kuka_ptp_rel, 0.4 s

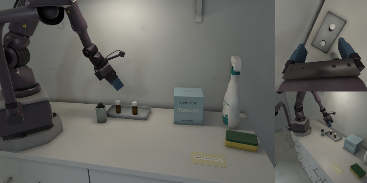R joints 36 29 37 136 52 -21 -55, 369 -26 152, 52 -8 -85, -15 -99 0, 94. Camera 12 -849 407, 47 82 -32, 86 -51 -4

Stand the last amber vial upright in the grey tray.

END
